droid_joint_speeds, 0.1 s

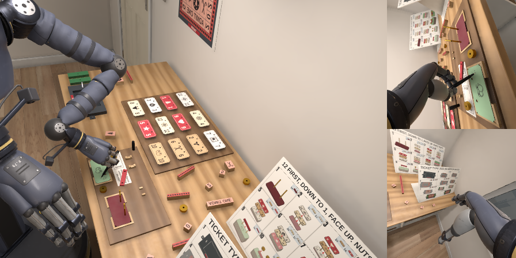R joints 71 45 -49 108 54 -97 47, 572 -214 407, 0 0 -100, 100 0 0, 96, tips 15 -12 123, 21 106 124, 4 106 125, -13 107 122, -28 104 102. L joints 46 37 -106 120 -7 -106 68, 375 200 68, 14 63 -77, -98 21 0, 5, tips 15 -37 124, 24 -57 126, 6 -57 125, -9 -40 59, -20 -38 57. Torso joints 792. Base. Camera 880 -425 882, -24 73 -64, 92 39 10

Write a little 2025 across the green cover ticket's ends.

[0.00, 0.00, 0.00, 0.00, 0.00, 0.00, 0.00, 0.00, 0.000, 0.000, 0.000, 0.000, 0.000, 0.000, 0.000, 0.000, 0.000, 0.000, 0.000, 0.000, 0.000, 0.000, 0.000, 0.01, 0.00, 0.02, 0.03, 0.02, -0.03, -0.02, 1.00, 0.000, 0.000, 0.000, 0.000, 0.000, 0.000, 0.000, 0.000, 0.000, 0.000, 0.000, 0.000, 0.000, 0.000, 0.000, 0.000, 0.000, 0.000, 0.00]
